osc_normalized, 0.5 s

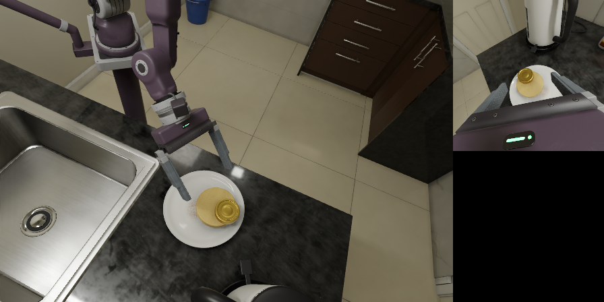R 628 106 120, 67 26 -70, 35 -93 0, 110. Camera 857 -11 612, -48 31 -82, 36 92 14

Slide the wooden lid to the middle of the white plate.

[0.036, 0.008, -0.019, 0.005, -0.009, -0.002, -0.64]
